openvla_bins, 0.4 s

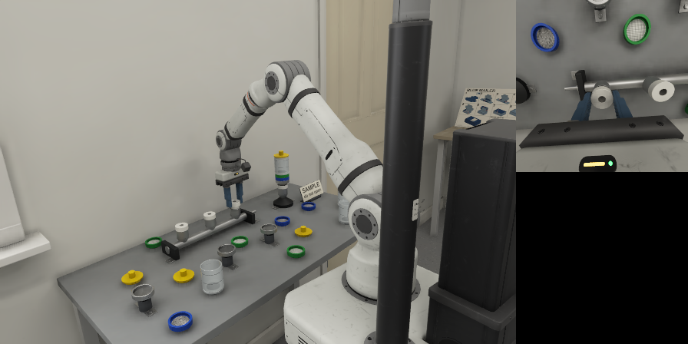R -82 104 1314, 7 95 30, -72 26 -65, 39. Base. Camera 585, -6 -95 -30

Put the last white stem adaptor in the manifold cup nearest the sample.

128 133 130 129 128 129 117 128 128 128
